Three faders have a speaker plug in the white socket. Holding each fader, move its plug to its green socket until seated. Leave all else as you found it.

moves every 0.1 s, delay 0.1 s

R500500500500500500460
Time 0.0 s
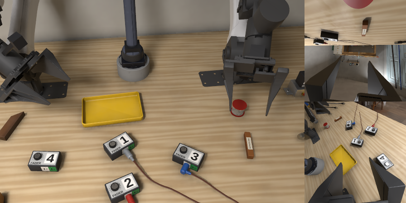C546 R444611369568569475458508409075 L552620361484550415597491477075

R505500499495495501460 L489504497503502500500
R511501496487487503460 L472510492507506500500
R518503494479479504481 L455515487511511500500
R522505492475475505500 L446518484512513500500
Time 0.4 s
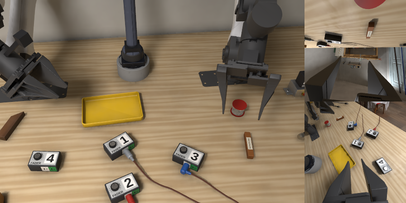C546 R448611368570567474472493404032 L543624359478557421595494469075

R524505492473473505500 L446517484512512499500
R525504492472472505500 L451518487512511499500
R525504492471472504500 L464514492510508500500
R526504493470471504500 L478509495506505500500
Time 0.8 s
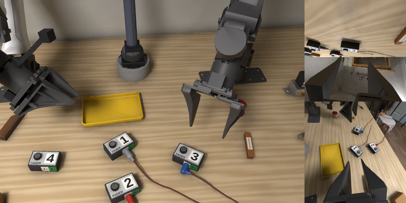C546 R459613364576561477511453412032 L524630354467569435589499454075

R526503492469472503500 L489503497
R527502491468472502500
R526501491469473501500
R526501492470473500500
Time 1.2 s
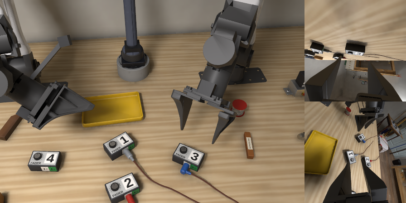C546 R468614361581555480536427442032 L523631353467570437588500453075

R526500492469474499500
R526501493469474499500
R526501493468474498500
R526501492468475497500
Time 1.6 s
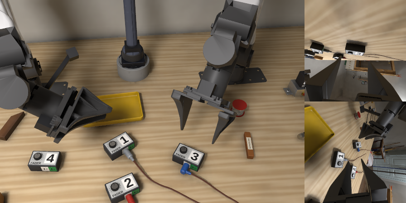C546 R479615358588546489546411497032 L523631353467570437588500453075

R525501492468476496500
R526502493469476495500
R524501493471478495500
R521501494474480495500
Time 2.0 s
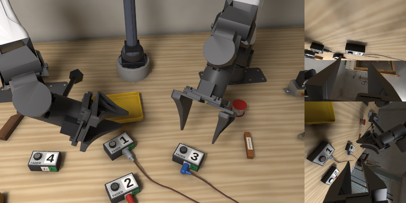C546 R488615355592538499535418545032 L523631353467570437588500453075

R516500495481485496500
R511500497488491497500
R506500499
R503500500498498499500
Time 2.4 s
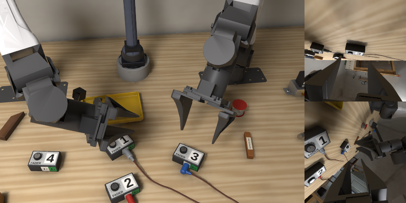C546 R491616354593536503527424559032 L523631353467570437588500453075

hold
hold
hold
L496504496500499501500
L494510493500497502500
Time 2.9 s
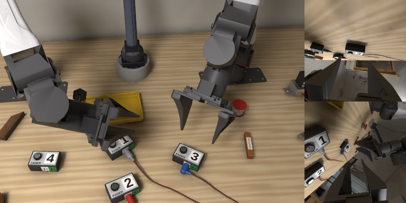C546 R491616354593536503527424559032 L523631353467570437588500453075

L493516492500496502500
L494519492500496502500
L494520492
L494519491
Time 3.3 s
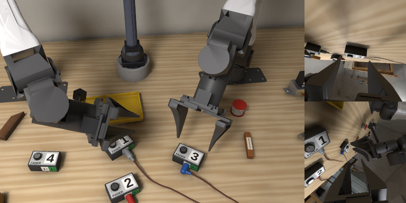C546 R491616354593536503527424559032 L520637350468569435590502457075

L495515492500499500500
L496512494
L497508497
hold
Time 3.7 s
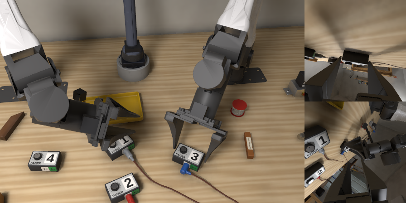C546 R491616354593536503527424559032 L518642347468568434591502458075

L500503500
L500502500
L499502501500500500480
L500501500
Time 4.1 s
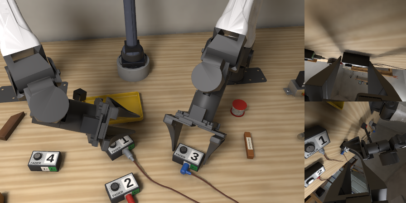C546 R491616354593536503527424559032 L518642347468568435591502458065

hold
hold
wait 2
L500491500
L500481500499502499500
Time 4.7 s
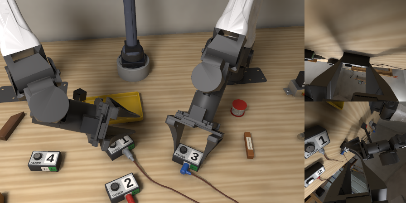C546 R491616354593536503527424559032 L519641347469569435591502458064

L499473500494509499500
L498471499488516499500
L499474499483523498500
L501480501481527497500
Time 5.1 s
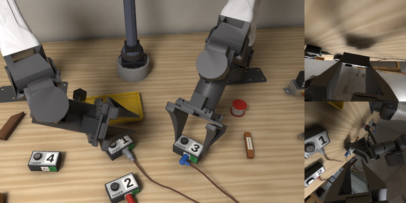C546 R491616354593536503527424559032 L518633348458563434582494442064

L502484503480529496500
R503498499 L501485504479530496500
R509497497 L500484504478530497500
R515497495 L500483504478531497500
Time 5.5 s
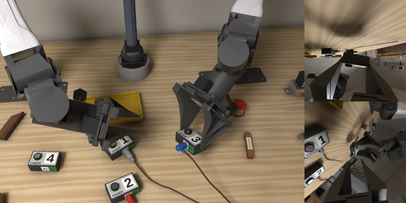C546 R492615353593535504526424560032 L519629350437551441553473420064

R521497494 L501483504478531497500
R523496494 L501483504478530497500
R522496494 L501485505480528497500
R518496495 L501486505482525497500
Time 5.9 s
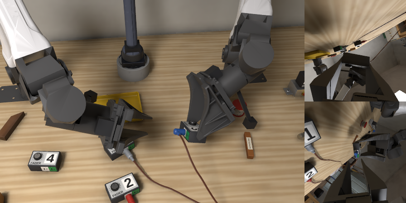C546 R501614351594535504526424560032 L520625353418541460514448416064

R512497496 L500487502487518498500
R507498497 L500490499491510499500
R504499498
hold
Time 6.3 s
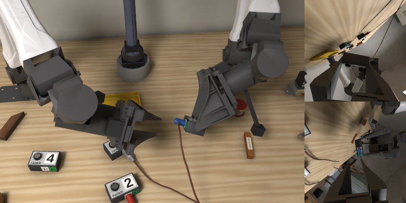C546 R503614351594535504526424560032 L521623354414539467504440420064

hold
R508500503
R515500507501500500500
R521500510502499499500
R523501510
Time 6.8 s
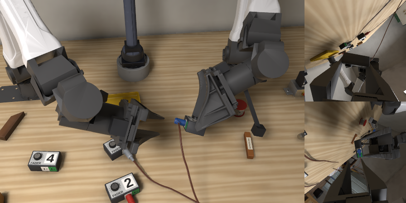C546 R506614353593535505526424559032 L520623354414539467503440420064

R522503508
R521504507501500499500
R517505505
R514505503
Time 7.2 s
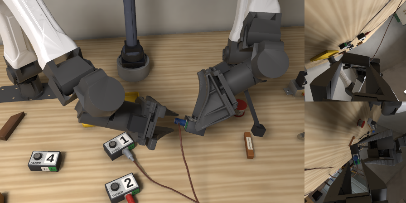C546 R514615356594534506525422558032 L521623354414539467503440420064

R509503501
R505501500
hold
R502500500500500500468
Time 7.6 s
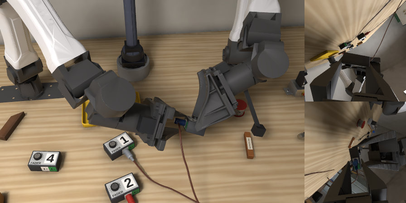C546 R516616356594534506525422558032 L521623354414539467503440420064

hold
hold
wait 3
R498503502502499501500 L509502493499496497500
R494506505504498503500 L519508488501491493500
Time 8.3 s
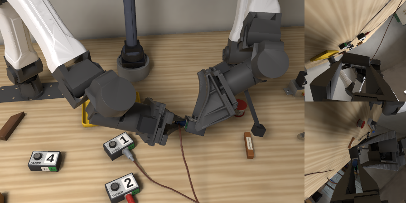C546 R516616356594534506525422558013 L521623353414540467503440420064

R491508510507497504500 L529514485502486490500
R487510512509496505500 L536518482502482488500
R483510514510496505500 L542521480502479485500
R482509517510495505500 L538519484502481486500
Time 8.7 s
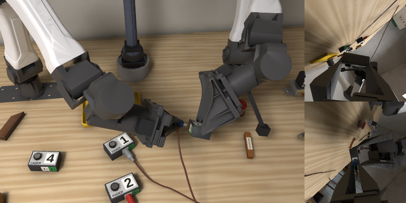C546 R513618357593537509526420554013 L529627350424548457509442419064

R486503513 L520510493501490492500
R490497505 L507503498500497497500
R495491497498501498500 L492495502498504503500
R498488490495502497500 L481488505497509507500
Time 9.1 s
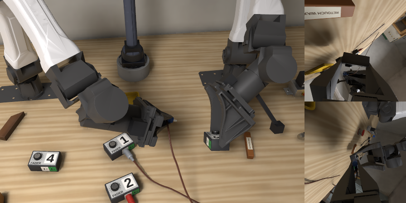C546 R509618360592538512527418551013 L532630349429553453511443419064

R503486486493502496500 L473482508496514510500
R507486484493502496500 L470480509495515511500
R510487486493502496500 L475481507495513509500
R509491490 L482484504496509507500
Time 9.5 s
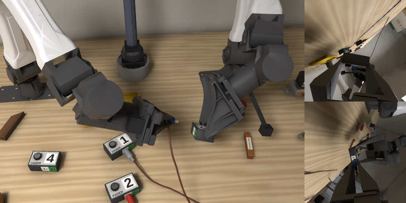C546 R512614355594535507525422557013 L522624353416541466504441419064

R505496493 L490489502497505504500
L495492499497503502500
L498493498
hold
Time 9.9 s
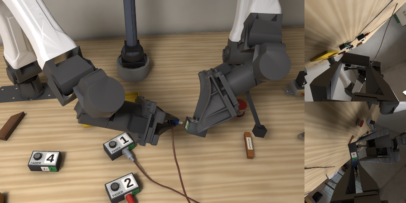C546 R512613354594534506525422558013 L521623353414539467504441420064

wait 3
R503500497
R505500496499500499500
R505500496
R505499496
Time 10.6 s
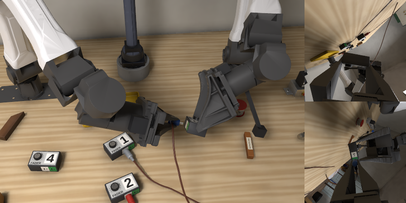C546 R513613354594534506524422558013 L521623353414539468503441419064

R505499497
R506499498
R506500499500499500500
R506499499 L497494498
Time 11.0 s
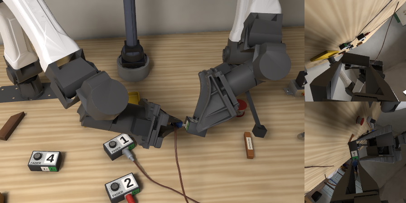C546 R515613353594534506524422558013 L521623353414539467503441419064

R506499498499500499500 L493491501497504503500
R507497498497500498500 L488486504496507505500
R509495496496501497500 L482481508495511507500
R511494495494501497500 L477477511494514509500
R512494495 L476477512494514510500
L476477512
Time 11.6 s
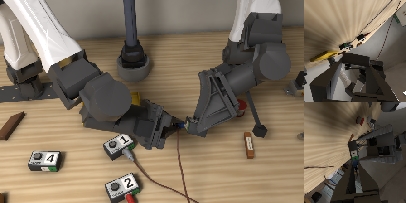C546 R515613352594534506524423559013 L521623353414539468503441419064

hold
hold
R510499498496501498500 L476472508491514509500
R508504500497501500500 L476468505488514509500
R507506501498501500500 L476466503487514510500
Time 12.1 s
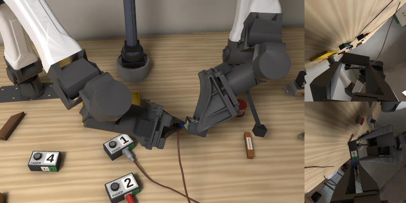C546 R515613352594534506524423559013 L521623353414540467504441419064

R507508503498500501500 L476464503
R507510504499500501500 L476463502486515510500
R506511505499500502500 L477462501485515509500
hold
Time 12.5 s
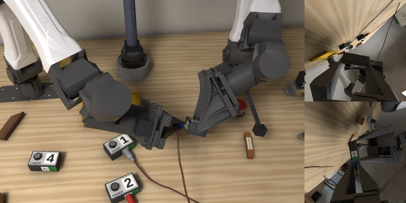C546 R515614353594534507524423558013 L521623353414539467504441419064

L476463501485514510500
R506506500498500500500 L476465502486514510500
R507504497497501500500 L477468504488514510500
R507502496497502500500 L478470505490514510500
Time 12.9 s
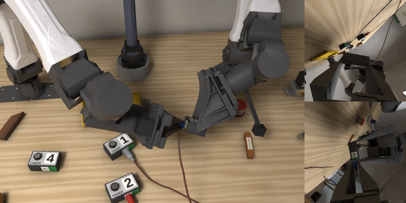C546 R516614353594534506524423559013 L520622353414539467504441419064

R508501495497502499500 L478471506
L478472506
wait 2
R513496491494504497500 L472470513491517512500
R518491487492506494500 L465465520491522514500
R525486484489507492500 L455455531490531519500
R530482481486508490500 L445445542488539524500
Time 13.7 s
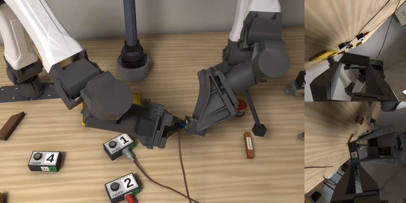C546 R517613352594533505524422558013 L519621353413538468503440420064

R532481479484508490500 L442441548487543526500
R534480477483509489500 L440438552487546528500
R534479477 L440438554487546528500
hold
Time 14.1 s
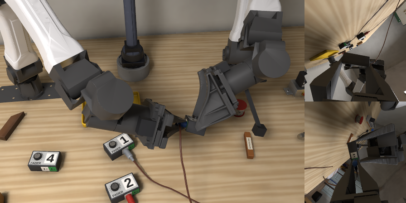C546 R517613352594533505524422558013 L519621353413537469503440420064

R534477477
L440437555486546528500
L440437555
hold
R533478478482508489500 L442440552487544527500
R526484482486506491500 L454454537490533521500
R518491488491504494500 L468470521493521513500
R511496492495502497500 L484485509496510507500
R505500497498501499500 L498496499498500502500
R502502498499501500500 L505501495499496499500
R501504499500500501500 L509503494499495498500
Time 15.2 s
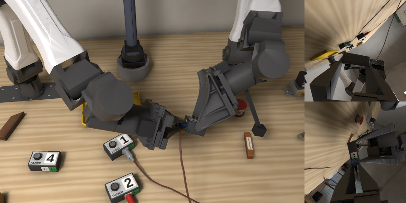C546 R516613353594533506524422557013 L520622353414540467503441419064

R500504500 L509503494499495497500
R500503500 L506501496499496498500
R502502500500500500500 L502498498498499500500
R504501499499501500500 L498495499498501501500
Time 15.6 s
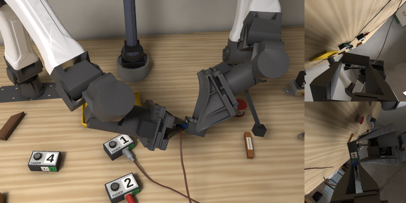C546 R517613352594533506524422557013 L521622353415540466504441419064

L497494500498502502500
R503501497
R503501497499501500500
hold
R503501497499501500519
hold
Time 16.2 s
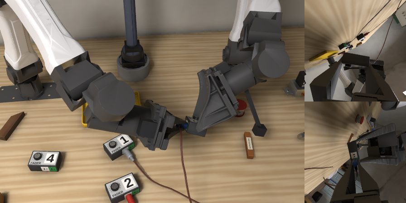C546 R517614352594533506524422557032 L521623353415540466504441419064

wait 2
R501499497
R491495495
R479490495
R464487497
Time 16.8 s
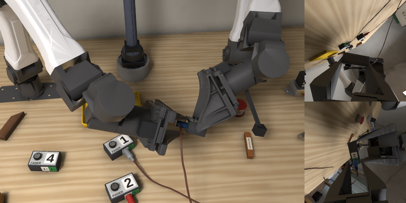C546 R514612351594533505524422558032 L521623353415540466504441419064

R455488500 L497495499499500501500
R452492504 L496498497504492503500
R457497507 L497502494510482504500
R469500507 L496506493515474505500
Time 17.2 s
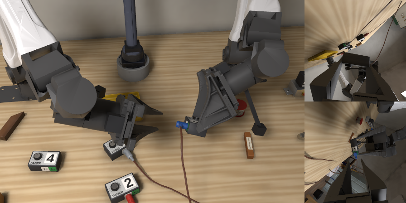C546 R497609351594533504525422558032 L520623352418541460514447416064

R482501505 L496508492518470505500
L496509492518468506500
L497509491518468506500
L497510492519468506500
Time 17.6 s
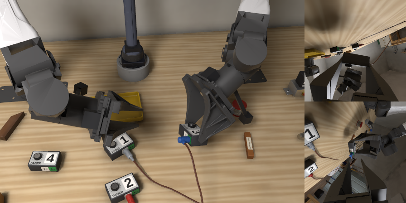C546 R493609352594533505525422558032 L519628350436550442551471419064

L497509491519468506500
R498499501 L495506490518468506500
L495507490517469505500
L495512492514475504500
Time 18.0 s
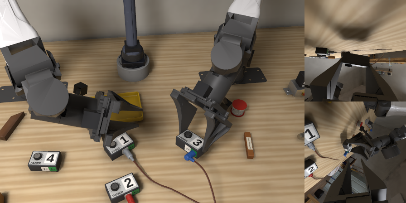C546 R493609352594533504525422558032 L519634348459564435582495444064

L497518494510482504500
L498520496505490503500
L497517496
L498510497499499501500
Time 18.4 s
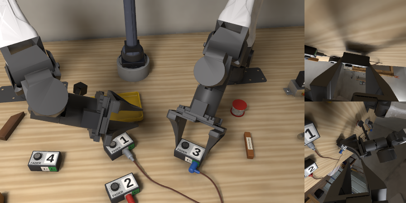C546 R493609352594533504525422558032 L518641347468569435591502458064

L499505498499500500511
hold
hold
hold
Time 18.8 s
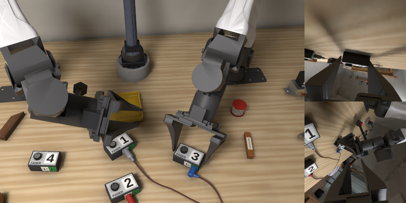C546 R493609352594533504525422558032 L518642346468569435591502458075

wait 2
R493509505493504508540 L502493503
R486519509487509518540 L503482505500501500500
R479527511482513525539 L500472508499504501500
R476530511480515529500 L496467510497509502500
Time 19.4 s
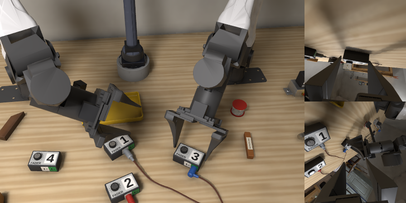C546 R489615355586550490544437564075 L519637348467569436590502456075

R474533512479516531500 L491468514495516503500
R474532512479516531500 L485471518493524503500
R475528511480514528500 L482473520492530504500
R478522508482512523500 L479474523491534505460
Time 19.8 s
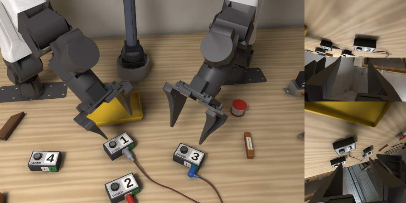C546 R478628360552573455577484562075 L513625356443561445570501428074

R485513505487508515500 L479474524492534505460
R493506503493504508500 L480475523492532505468
R498501501497501503500 L482477521492529504500
L486481517493524503500
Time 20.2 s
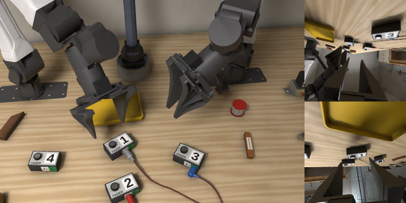C546 R476630361542573446581497559075 L506617363423553465539497408032

L492487511496515502500
L495491506498508502500
L498496502499503501500
hold
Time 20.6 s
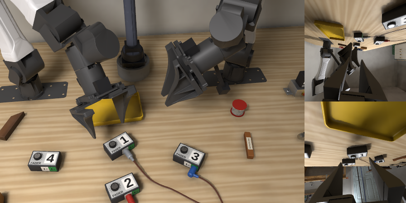C546 R476630361542573446581497559075 L504615366418551474526494404032

hold
R504508500499501498500
R509514497499502496500
R511520494499503496500
R511520492499503497500
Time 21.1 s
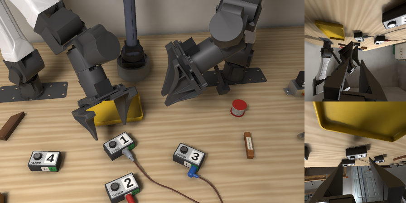C546 R478634359543571444582495557075 L504615366418551474526494404032

R510518492499502498500
R508515492
R504511494500501499500
R501507496
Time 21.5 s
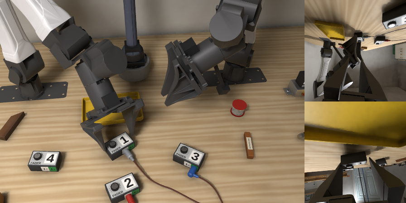C546 R481639356544569443583493556075 L504615366418551474526494404032

R500504499
hold
hold
R499502499500500500480
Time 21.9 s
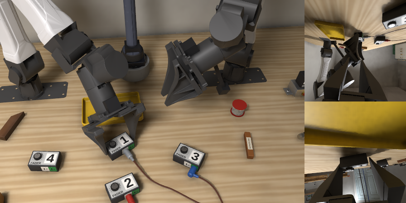C546 R482640356544569443583493555075 L504615366418551474526494404032

hold
hold
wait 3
R499491501
R499481501500497500500
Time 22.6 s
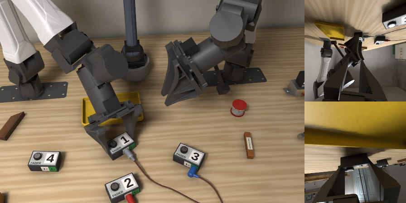C546 R482640356544569443583493556064 L504615366418551474526494404032

R498474500498490498500
R501472500495480496500
R501474500493472494500
R499479502492467493500 L498498499
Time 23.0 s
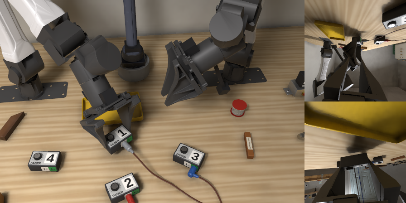C546 R480632357554567449572494569064 L504614366418551474526494404032

R497483504491465494500 L490498497
R497483504491463494500 L481498494
R497482504491463493500 L472499493
R496482503491464493500 L469499492
